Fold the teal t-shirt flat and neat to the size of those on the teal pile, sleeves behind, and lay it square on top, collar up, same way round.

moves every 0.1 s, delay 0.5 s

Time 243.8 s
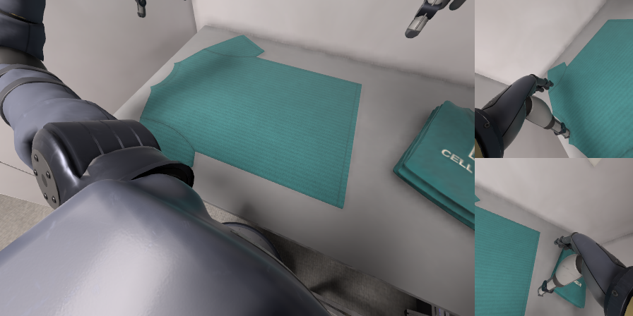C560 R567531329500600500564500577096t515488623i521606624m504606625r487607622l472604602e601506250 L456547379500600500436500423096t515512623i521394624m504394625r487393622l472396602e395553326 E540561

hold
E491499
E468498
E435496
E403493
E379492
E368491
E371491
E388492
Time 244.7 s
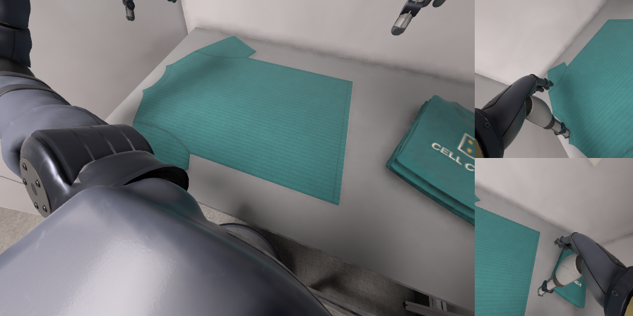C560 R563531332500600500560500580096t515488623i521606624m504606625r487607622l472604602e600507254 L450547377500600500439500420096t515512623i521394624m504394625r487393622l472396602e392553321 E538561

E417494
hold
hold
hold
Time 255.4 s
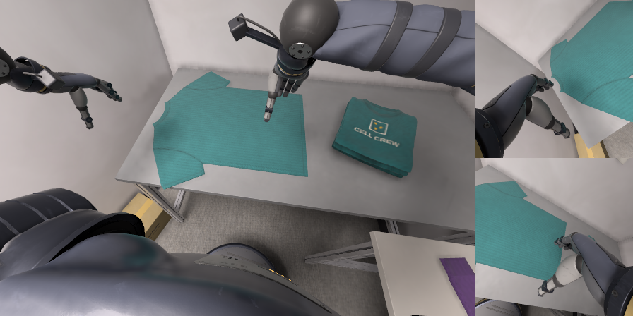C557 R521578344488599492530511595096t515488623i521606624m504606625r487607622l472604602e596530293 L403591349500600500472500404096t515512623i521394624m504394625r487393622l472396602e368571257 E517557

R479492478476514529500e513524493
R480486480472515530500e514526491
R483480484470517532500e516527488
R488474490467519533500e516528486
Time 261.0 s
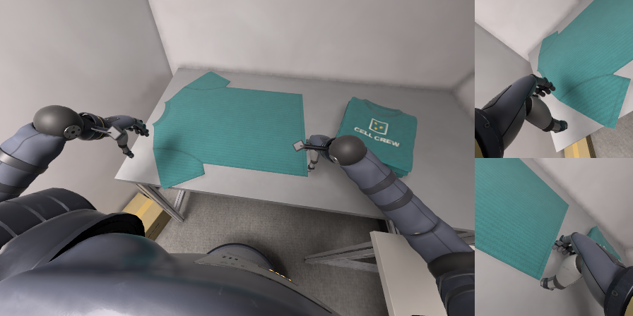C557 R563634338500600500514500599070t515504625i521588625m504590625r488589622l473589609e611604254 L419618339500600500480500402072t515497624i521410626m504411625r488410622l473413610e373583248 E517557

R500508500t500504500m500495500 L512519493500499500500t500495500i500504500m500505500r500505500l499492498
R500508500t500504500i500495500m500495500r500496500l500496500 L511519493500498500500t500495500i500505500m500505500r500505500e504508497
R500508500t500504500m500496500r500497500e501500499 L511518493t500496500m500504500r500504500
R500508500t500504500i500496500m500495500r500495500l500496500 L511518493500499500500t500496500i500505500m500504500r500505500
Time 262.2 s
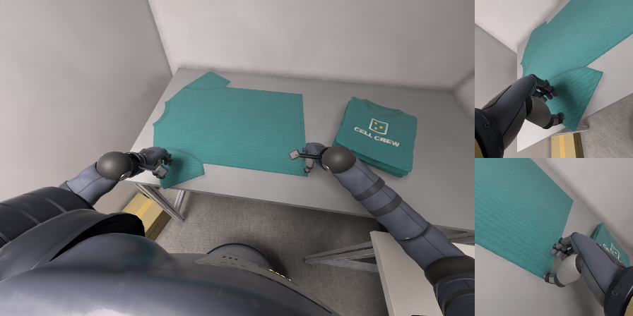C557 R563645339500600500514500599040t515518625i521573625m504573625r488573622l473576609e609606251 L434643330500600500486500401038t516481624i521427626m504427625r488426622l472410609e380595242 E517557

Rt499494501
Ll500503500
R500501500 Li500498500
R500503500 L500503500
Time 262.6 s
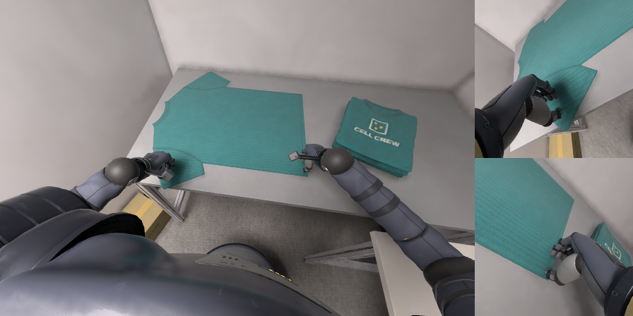C557 R563647339500600500514500599026t516527623i521568625m504570624r488572622l473574609e609607250 L436647328500600500486500401025t516472623i521433625m504430625r488428622l472415610e382598241 E517557

R500505500 L500507500
R500505500 L500508500
R500504500 L500507500
R500504500 L500506500
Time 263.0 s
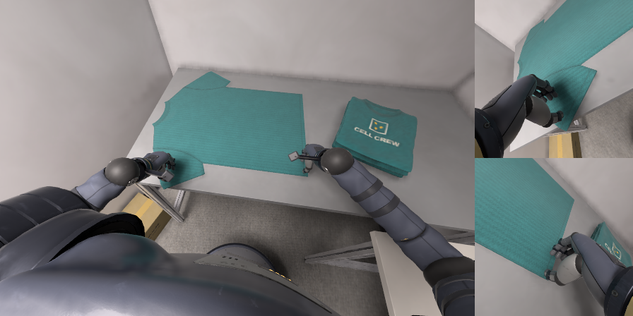C557 R563647339500600500514500599033t515523624i521571626m504571625r488572622l473574609e609607250 L436647328500600500486500401033t515477625i521430625m504429625r488428622l472424609e382598241 E517557

R500505500 L500506500
R500504500 L500505500
R500503500 L500504500
R500503500 L500504500
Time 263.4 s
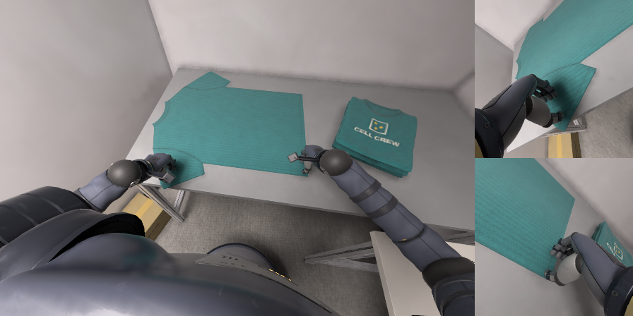C557 R563649339500600500513500599033t515522624i521571626m504571625r488572622l473574609e609608250 L436650328500600500486500401034t515478625i521429625m504428625r488428622l472426609e383599241 E517557

R500503500
L499503500
R499501501
R500502500 Lt501499499m499500500
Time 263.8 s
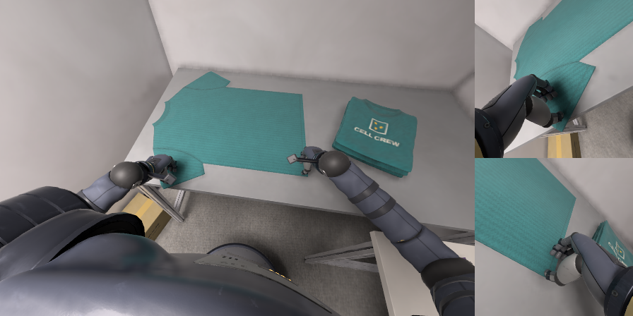C557 R563650339500600500514500599033t515522624i521571626m504571625r488572622l473574609e608608250 L436652329500600500486500401034t515478625i521429625m504429625r488428622l472426609e384599240 E517557

R500503500
L500502499
R500503500i500501500 Li501499501
Rm499500500
Ri501501500 Lt500498500i500501500r500506500l500506500
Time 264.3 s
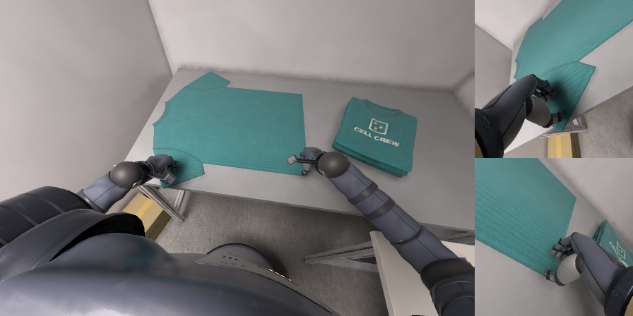C557 R563651339500600500514500599034t515522624i521571626m504571625r488572622l473574609e608608250 L436652329500600500486500401034t515478625i521429625m504429625r488428622l472426609e384600241 E517557

R500503500i501501500 L500503500t500493499i500503499m501502499
hold
Rm500501500 Lt500496500m500502500
Ri500502500 Lt500500501r500501500l501501500
Lt500502501r500501500
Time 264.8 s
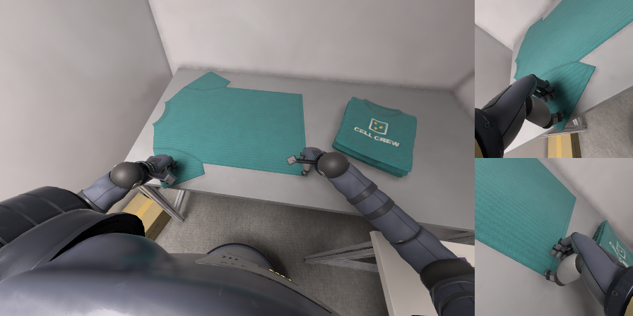C557 R563652339500600501514499599033t515522624i521571625m504571625r488572622l473574609e608609250 L436652329500600501486501401033t515477624i521429626m503429625r488428622l472426609e384600240 E517557

Rm500501501 Lr500502500l500502500
Lm500501500r500502500l500502500
Lt500503500
hold
R500504500 Li500500501
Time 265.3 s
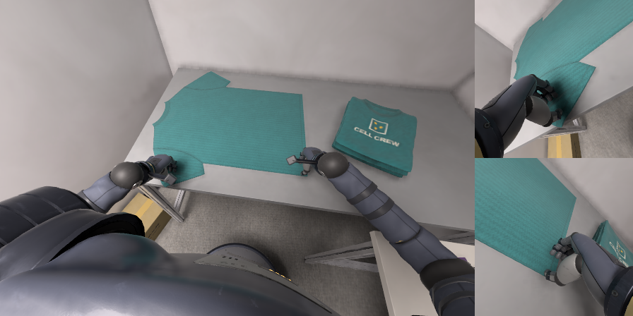C557 R563652339500600501514499599034t515522624i521571625m504571625r488572622l473574609e608609250 L437652329500600501486501401026t515472624i521431625m504431625r488434622l473432609e384600240 E517557

L499503499t500502501
Rt501504499i500499500m501500500r500494500l500495500 Lt500498500i500502500m500502500
R501504501t501513497i500495499m500497499 L500503500t500495499i500503499
R501504502t502525493i500489497m500494498 L500504501t501490498i500506499m500503500r500501500l500501500
R500503502t504534486i499482495m500491497l500498500 L500503502t501487497i500507498m500504499
R500503501t503529487i499483495m500491498r500498500l500497500 L500503501t502482494i499511497m501505498
R501503502t502517492i500487497m500492499r500496500l500496500 L500503501t502481493i499512497m501506498r500502500l500502500
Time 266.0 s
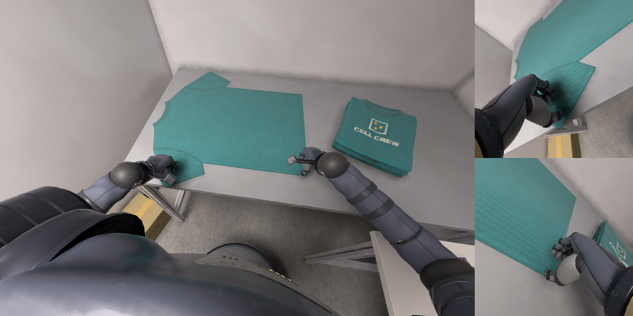C557 R563652339500600501514499599034t515522624i521571625m504571625r488572622l473574609e608609250 L436652329500600501486501401027t515474624i521431625m504431625r488436621l473434609e384600240 E517557

R501503502t502515493i500486496m500494499l500496500 L500502501t502481492i499512497m500507499r500502500
R501504502t502514493m500494499r500496500l500496500 L500502501t502486494r500503500l500503500
R501504502t502516492i499485495m501493499r500496500l500495500 L500503502t502482491i500514495m500507498r500503500l500504500
R501504502t501514493i499486495m501494499r500496500 L500503503t502483492i500513495m500506498r500504500l500504500
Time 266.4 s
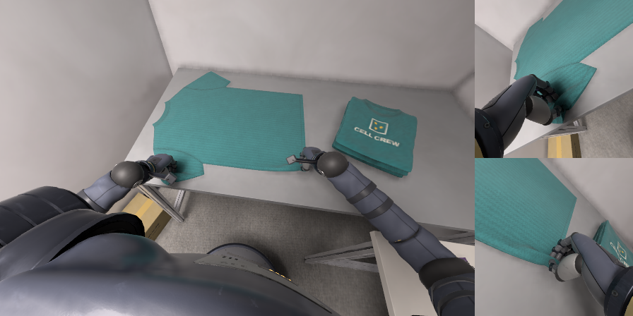C557 R563652340500600500513500599000t517548617i521561622m504564622r488566622l473569609e608609250 L437652330500600501486501401012t516463622i521437624m504436624r488437621l472435609e384600241 E517557

R501504503t502518491i499483494m500493498r500497500l500497500 Lt502481491i500515495m500506498r500504500l500503500
R501504503r500497500l500497500 L500503502t502482491l500502500
R501504503t502520489i499482493m500493497 L500503503t503477488i499518494m501507498l500502500
Rt502521489i499481493r500498500 Lt503476487i499519493m501507498r500502500l500502500
